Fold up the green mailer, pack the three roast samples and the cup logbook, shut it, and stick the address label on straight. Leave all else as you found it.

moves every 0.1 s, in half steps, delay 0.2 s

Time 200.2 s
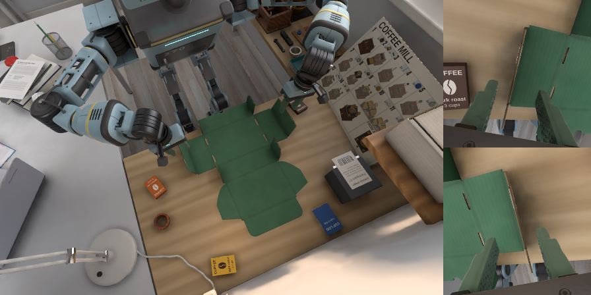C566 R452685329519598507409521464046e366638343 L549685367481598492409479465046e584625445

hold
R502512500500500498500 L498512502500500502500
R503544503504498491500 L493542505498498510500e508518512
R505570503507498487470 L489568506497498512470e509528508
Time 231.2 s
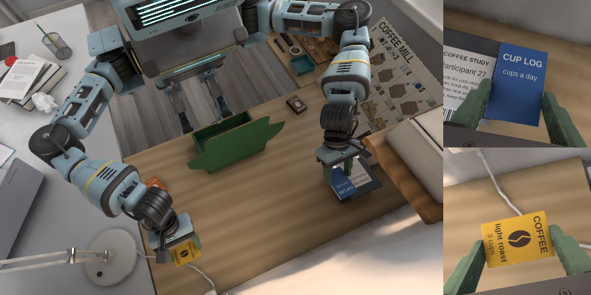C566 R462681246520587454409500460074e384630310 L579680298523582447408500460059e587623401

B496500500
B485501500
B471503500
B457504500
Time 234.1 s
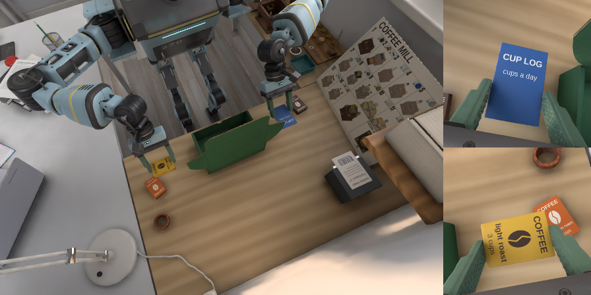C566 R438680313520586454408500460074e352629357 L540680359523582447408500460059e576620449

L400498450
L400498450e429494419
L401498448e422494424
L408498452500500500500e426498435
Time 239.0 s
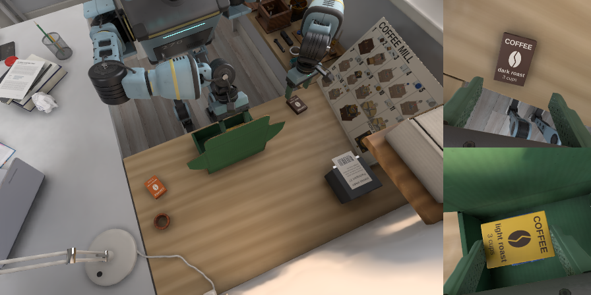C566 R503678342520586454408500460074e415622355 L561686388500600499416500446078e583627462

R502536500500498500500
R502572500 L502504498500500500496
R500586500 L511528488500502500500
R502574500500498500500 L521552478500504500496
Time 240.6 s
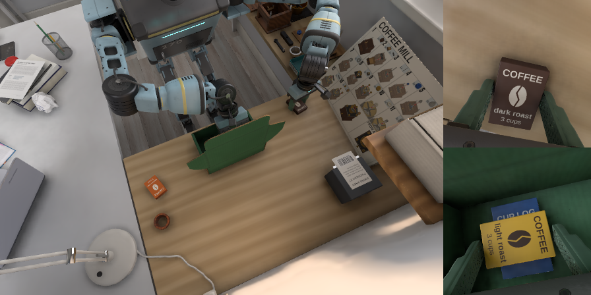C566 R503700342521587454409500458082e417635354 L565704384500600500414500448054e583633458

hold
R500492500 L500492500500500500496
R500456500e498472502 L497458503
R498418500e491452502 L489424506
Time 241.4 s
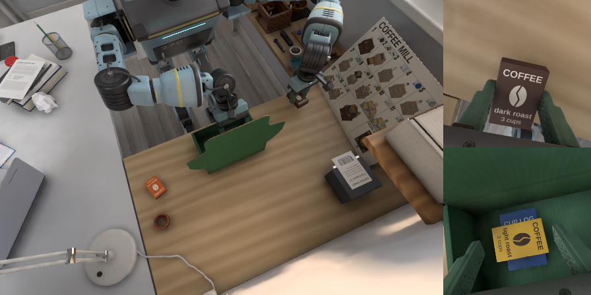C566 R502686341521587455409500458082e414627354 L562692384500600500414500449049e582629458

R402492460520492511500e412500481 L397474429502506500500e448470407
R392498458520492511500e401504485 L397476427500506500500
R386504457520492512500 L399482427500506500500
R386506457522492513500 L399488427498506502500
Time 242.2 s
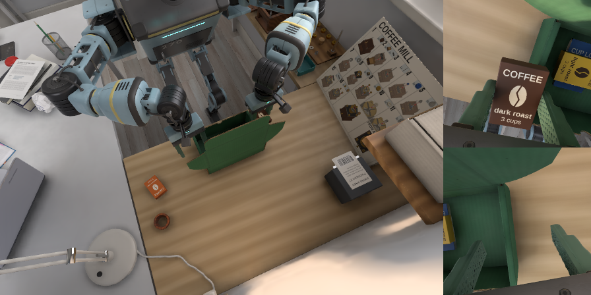C566 R461679326510598481414499449078e379627350 L521680356500600500410500456049e559621423

R394508451516488512500e453512508 L441500459
R402516442512486509500e464512507
R417526431507482506500
R430532428503480505500 L504498501
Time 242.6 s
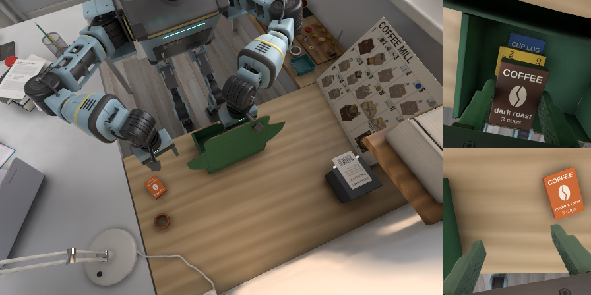C566 R437681316503600496418500443078e366628352 L502681343501600500409501459049e541623410

R457524452
R485508483
R500498498498498500500
hold
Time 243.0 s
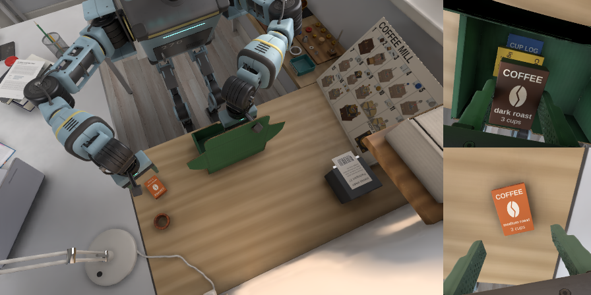C566 R422686303500600501425501434078e363632352 L502680343500600500409500459049e541623410

hold
L500532498500502500500
R504506501500500500496 L502560498e505526497
R514530493 L504568501e507530497
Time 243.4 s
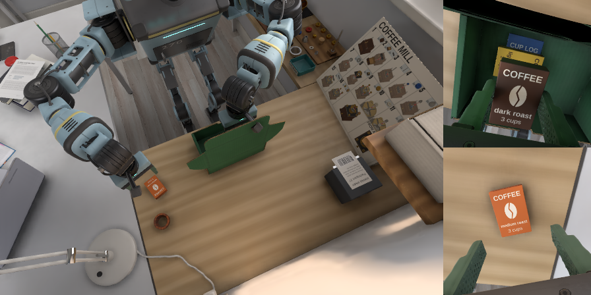C566 R422686303500600500426500433078e363632352 L502680343500600500409500459049e541623410

R521554486500502500496 L502556500e503522497
R517560489 L500546500
R508554493498500500496 L500530500500502500500
R503548497 L500514500
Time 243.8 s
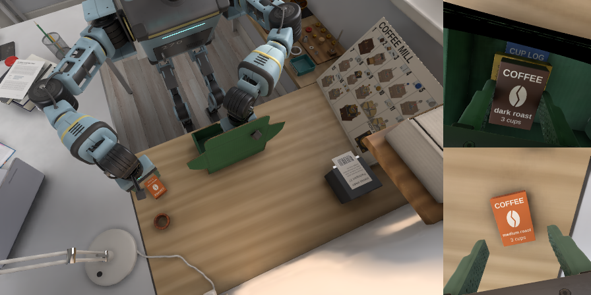C566 R424692301500600500425500433070e366635351 L503693343500600500408500460049e542629409

R502544500500500500496 L500504500500500500511
R500526500e504502499
R500508500500500500496e502494500
Re500498500
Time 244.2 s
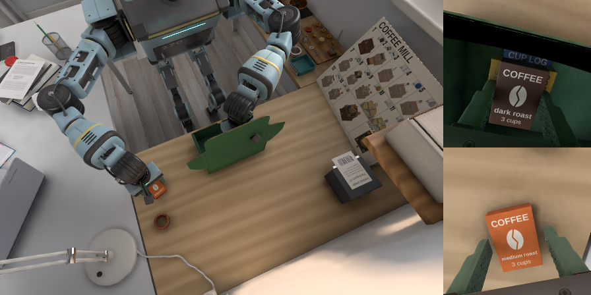C566 R426703300500600500425500433062e367640351 L503697343500600500408500460051e542631409

R500502500500500500496
hold
R500498500500500500496
hold
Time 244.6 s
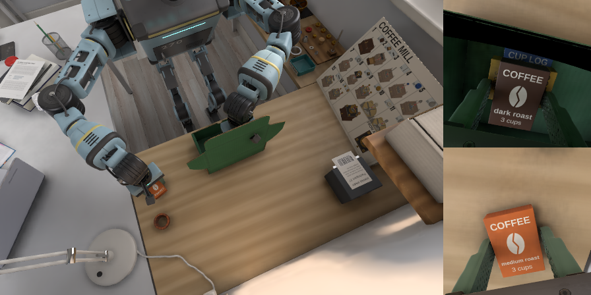C566 R426704300500600500425500433054e368640351 L503697343500600500408500460060e542631409

R500500500500500500496
hold
R498494500500500500496 L500492500
R497462503 L502454500
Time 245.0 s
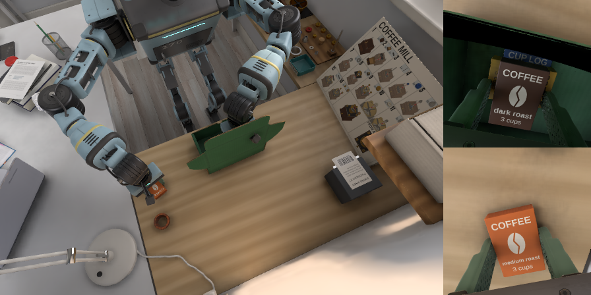C566 R426704300500600500425500433050e368640351 L503697343500600500408500460060e542630409

R497424512 L505414505500500500496
R506412530500504500500 L522410519
R520422547500510500500e490458506 L547434537
R542438562502516500500 L574460555500500500496e570472556
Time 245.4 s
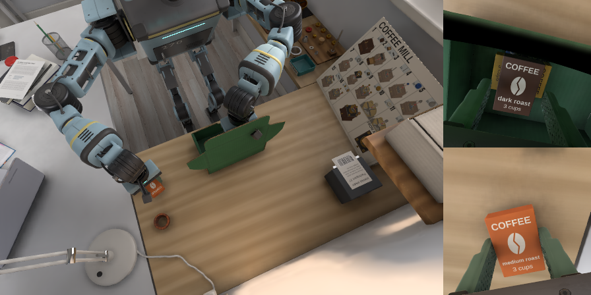C566 R425696301500600500425500433049e366636351 L503688343500600500408500460059e542626410

R562452573502518500500 L592476569e584480573
R581472569500518500500 L600486575500500500496e587492582
R596484558500516500500 L602488577e578494584
R606496547502512500500 L602488575502500500496e569494589
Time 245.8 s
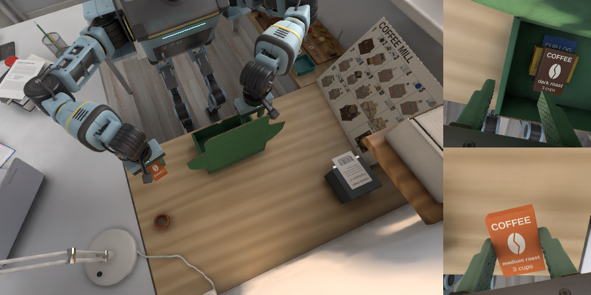C566 R433682314500600500419500442049e366629352 L518677354500600499408500460052e556620421

R609500544502512500500 L593488571
R609502544500512500500 L558492543
R609500544498512498500 L519498514
R608500542500512498500e597496507 L500500500
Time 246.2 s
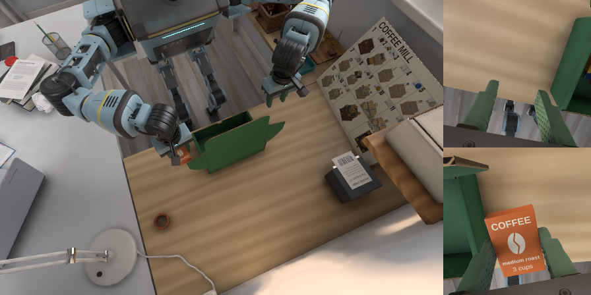C566 R456680325499600500413500451049e383626350 L539674370500600500408500460044e572619440

R600500540500512500500e593494516
R564500526e559496513
hold
R498498498500500498500
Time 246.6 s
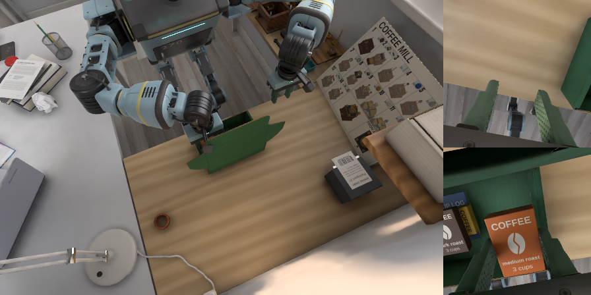C566 R479680334499600500409500459049e404626351 L542674372500600500408500460044e573620443

hold
R500500500
hold
hold
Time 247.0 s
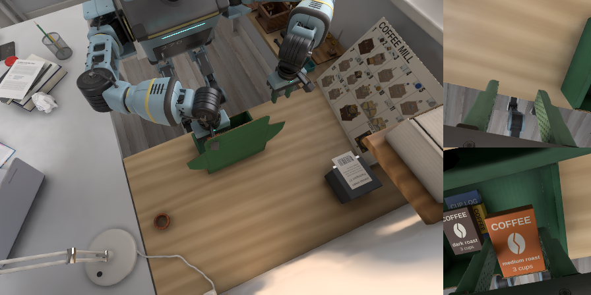C566 R481680335500600500409500459049e406626352 L541674372500600500408500460044e573620442

hold
hold
R500530500 L502502500
R500558498
R498572498
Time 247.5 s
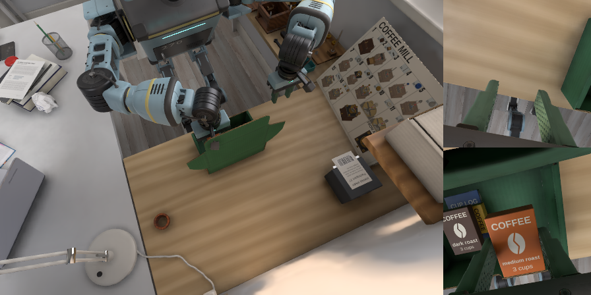C566 R481680335500600500409500459049e406626352 L542674372500600500408500460044e573620442

R500568500
R500562502e498526498
R500554500
R500540500
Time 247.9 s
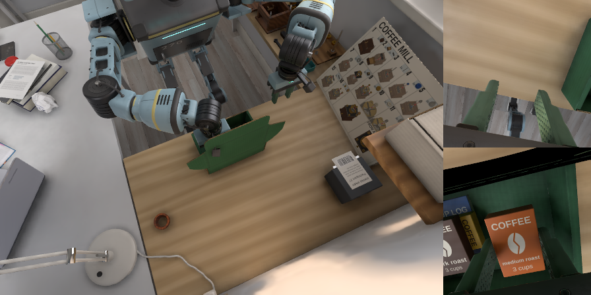C566 R481694335500600500409500459049e406633351 L542674372500600500408500460044e573620443

R500530500 L500500500
hold
R500504500500500500511
hold
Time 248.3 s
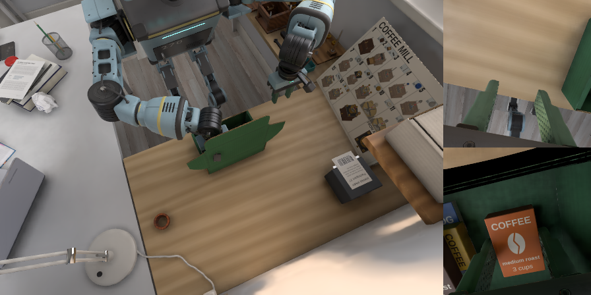C566 R481703335500600500409500459049e406638350 L542674372500600500408500460044e573620443

hold
hold
R500492500 L497494497498504502496
R500460500 L478470481486530509500
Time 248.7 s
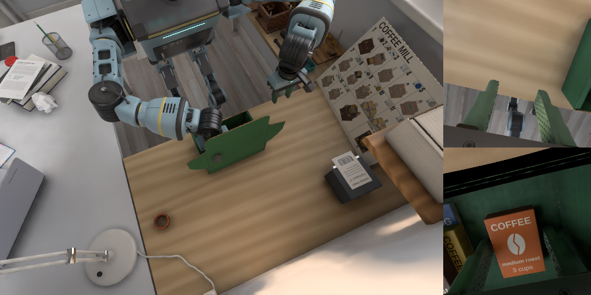C566 R481704335500600500409500459060e406638350 L542674372500600500408500460044e573620443

R500426500 L458444466473556519500
R498410502e493450505 L449432460468568524500
R494414501500500500496e495450505 L450430458468570524500
R477436501 L450430456468570524500
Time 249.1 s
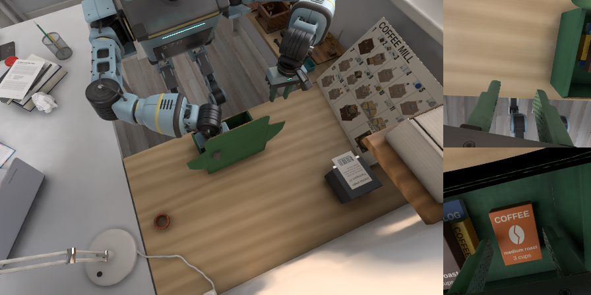C566 R481695335500600500409500459060e406634350 L537668368492599491402490481040e574620443

R455460501500500500496 L452430455466568525500
R430488501 L463434451460564524500e491512477
R418506503500500500496 L477438444456562523500
R444508502 L494442433450558522500
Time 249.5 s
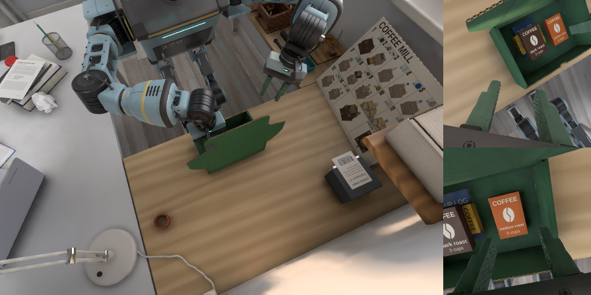C566 R476681335500600500409500459052e400626351 L526653358465591480410473535040e572622440

R482504500502500500496 L506450426446552523500
L516458428448546522500
R502500500500500502496 L518462434451540520500
L511468449462530514500
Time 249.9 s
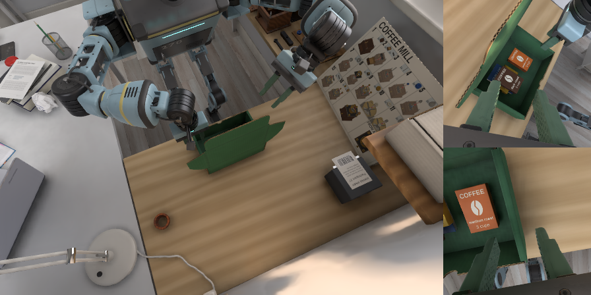C566 R465682336501600500409500459044e388627349 L524640344439573471440480577040e568627432

R500500500500500500500 L505486475480516506500
hold
R500500500
L502500500500498500500
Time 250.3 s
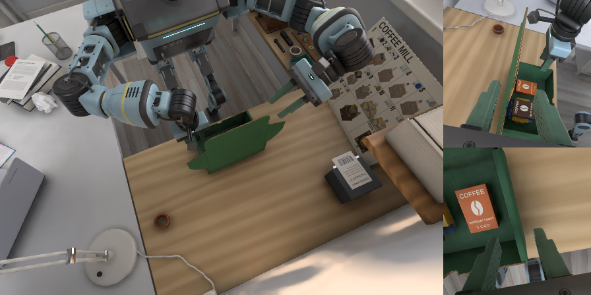C566 R465682336500600500409500459040e389627349 L526634334424558469461497592040e561630423

R500512498 L491508494
R501534496 L471524483
R499552494e501520496 L454538476e489514485
R499558494e501522496 L449544471e485518484
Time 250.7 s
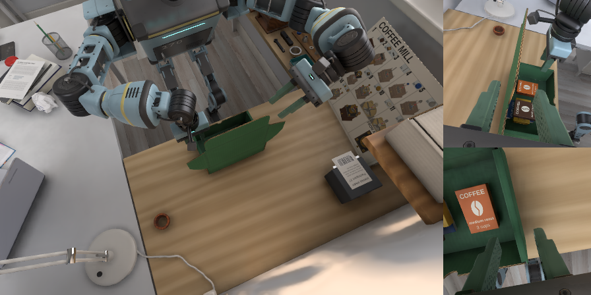C566 R465683336500600500409500459040e389627349 L526635334424557469460498592040e561631423

R501546496e500520498 L458534477e487512485
R502524498 L478518489e493508492
hold
R500500502
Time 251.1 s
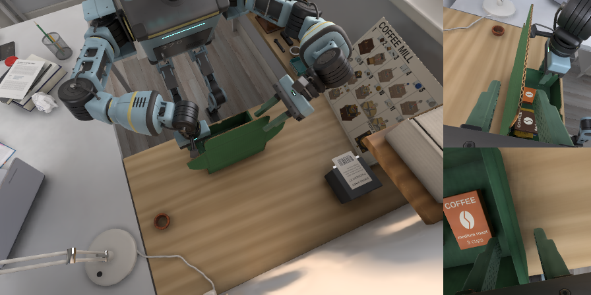C566 R465694334500600500409500459040e389632349 L516643328424557469460497592040e558634419

R500500502500500500460 L500500500500500500460
L500500500
hold
hold
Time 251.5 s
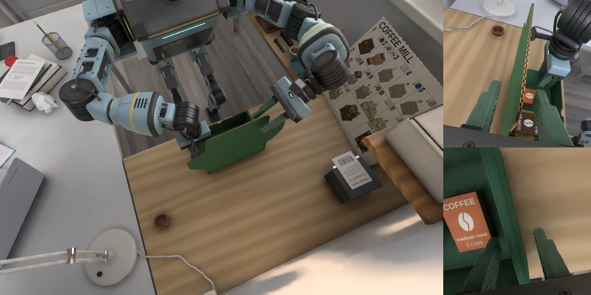C566 R465695335500600500409500459037e389632349 L515643328424557469460498592034e558634419

hold
hold
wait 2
L499502506476500489500
L496506511451498479500
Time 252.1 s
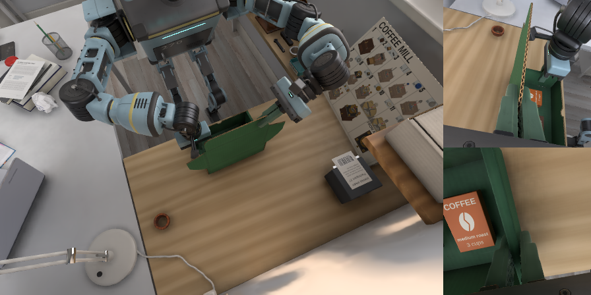C566 R465695335500600500409500459009e389633349 L515643328424557469460498592002e558634419

R500500500 L494508517440498473500
L495510515438498472500e554530565
L495514513436500472500e545528559
L497516512436500472500e539532557
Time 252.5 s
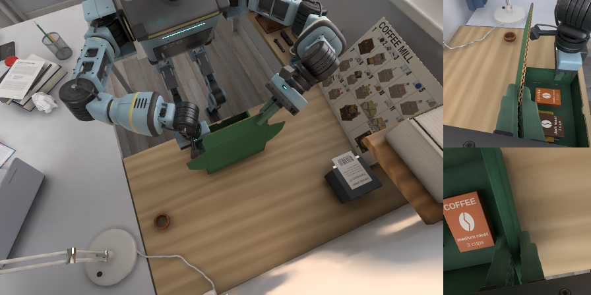C566 R465694335500600500409500459009e389633349 L514644331431555453462528588002e567639428

L497518512436498472500
L498518510438498472500
L498518508438500472500
L499520506440500473500
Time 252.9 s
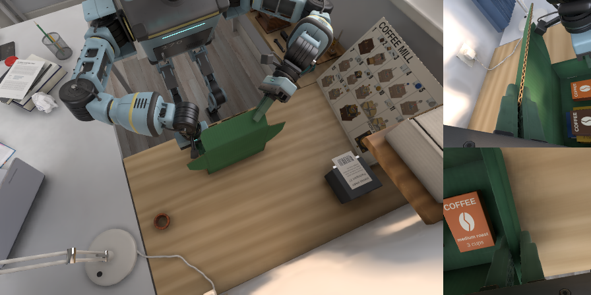C566 R465694335500600500409500459009e389633349 L513646333441540430472572564002e575645440

L499518506440500475500
L501518504442500475500
L502518502444500476500
L502516500449500479538
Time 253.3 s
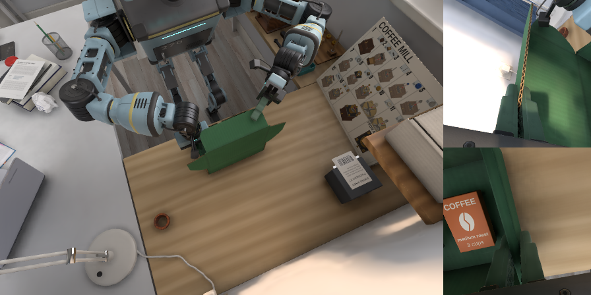C566 R465694335500600500409500459009e389633349 L512650335447516417489596525002e578654448

L503506503477500491500
L505500507509500504500
L508490510526500512500
R500500500500500500535 L511486515532500513500
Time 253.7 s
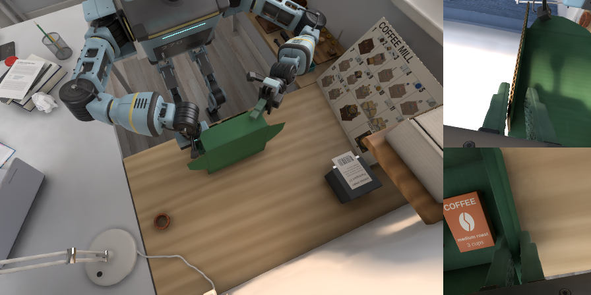C566 R465695335500600500409500459009e389633349 L512652336447496415503600494026e577663450

L519478525537500516500
R498494500 L529472535545500520500
R494462499500488500500 L537472539553498520500e516434530
R489424494500474500500 L539476535559496519504e508440518
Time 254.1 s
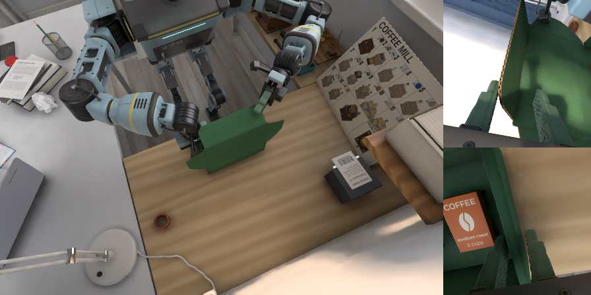C566 R465695334500600500409500459030e389633349 L515649339447510416493598516040e581654453

R483404484499458494500 L541488517565490512500e498444491
R478406477499444487500 L541504499571486505500e487444465
R474410468499428484500 L538518486574484498500e474440439
R474410462498416479500 L539522480575482494500
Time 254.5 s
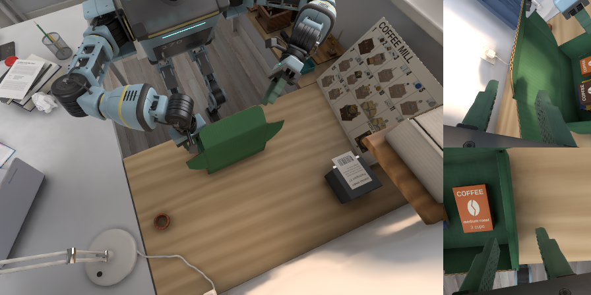C566 R463681333502600500418502443044e386627349 L524644346448539424479581555044e583641457

R478416460499416477500 L539522480573480493500
R482426459496420479500 L539522482571480493500
R494446462496432481500 L534518485563484493500
R504468462497446485500e518496500 L527514489550488494500
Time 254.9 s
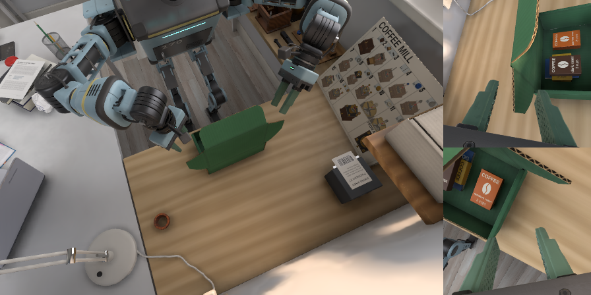C566 R457662325516599504462510408044e378624351 L533648342459576450471542586044e575629442

R510480463496456489500e529492500 L523512491542488495500
R514482462494458489500 L522510492538490496500
R520486453493454486500 L511504494523494497500
R528492445493452484500
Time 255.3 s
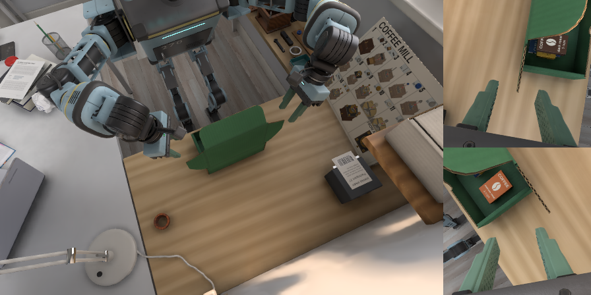C566 R457653317525596511506510401044e382623351 L539651340466592480463506593044e561622425

R526496454493460486500 L504502501
R515498477495478493500
hold
hold
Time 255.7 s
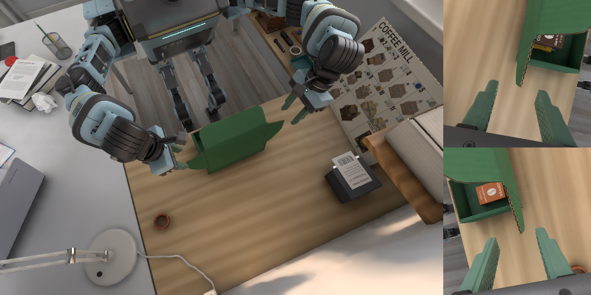C566 R462651307530594516538504408044e395623351 L540651339468594489460497592044e554620420

hold
R509524506 L492524498
R514546509498500500500 L484546499498500500500e520518512
R516556510498500500500 L482556498e521522515
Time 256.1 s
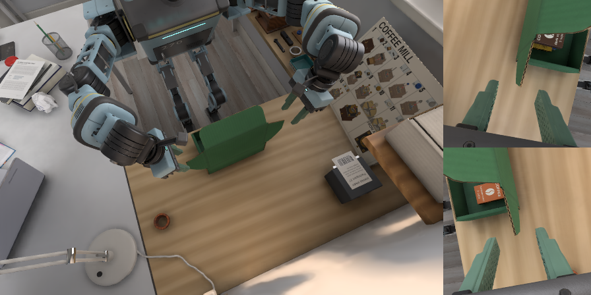C566 R463651306531594516541503409044e396623351 L540651339468594489460498592044e555620420

R516550512498500500500 L482548498498498500500e516518510
R510532508 L488532499e509512504
Le504508501
hold
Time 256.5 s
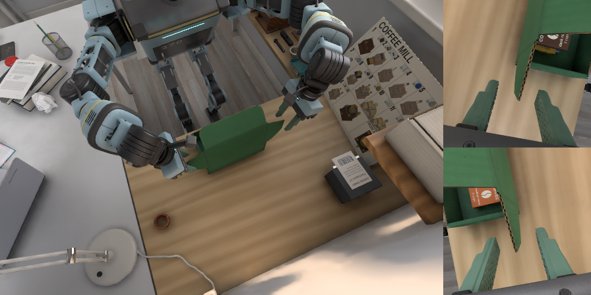C566 R466661308531594515541501409044e393629349 L537662339468594487460499592044e558625422

R500498500500500500460 L502500500500500500460
R500498500498500500460 L502500500500500500460
R500500500500500500461 L500500500500500500460
hold
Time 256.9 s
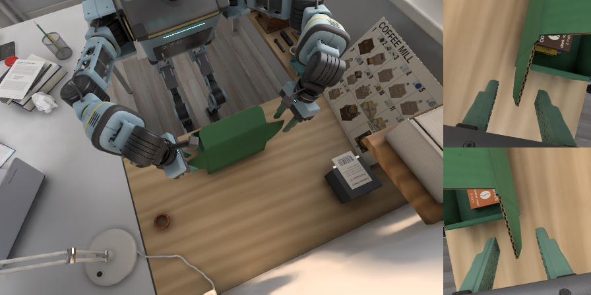C566 R466662308531594515541501409039e393629349 L536663339468594487460499591041e559626422

R502500500500500500500
hold
hold
hold
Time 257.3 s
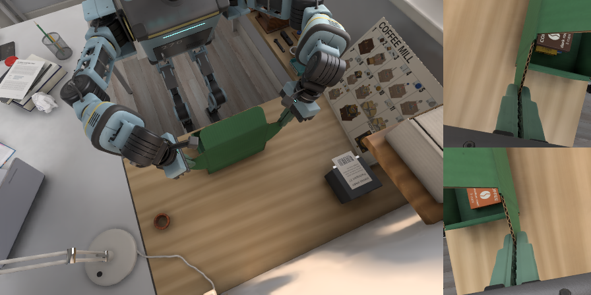C566 R466662308531594515541501409002e393629349 L536663339468594487460499591002e559626422

R497500512500528500500 L492500509500472500500
R495500522500556500500e441494498 L486500517500444500500
R498500528500568500500 L481500521500434500500
R500500527500568500500 L480500518500432500500e525480536
R505500526502566500500 L479500514502432502500e513474525
